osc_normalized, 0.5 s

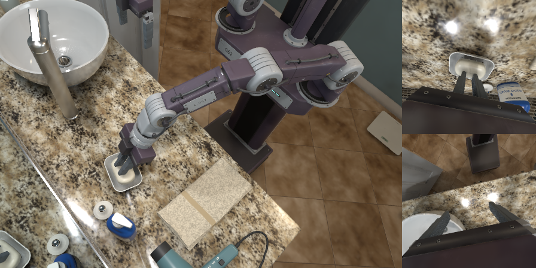R 411 -298 234, 0 0 -100, 0 100 0, 110. L 668 -34 55, 44 -11 -89, 25 97 0, 18. Camera 796 268 847, -43 -26 -87, -72 67 16

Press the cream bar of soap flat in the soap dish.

[0.003, 0.000, -0.001, 0.000, 0.000, 0.000, -1.00, -0.027, 0.005, 0.221, 0.013, -0.006, 0.000, 0.41]
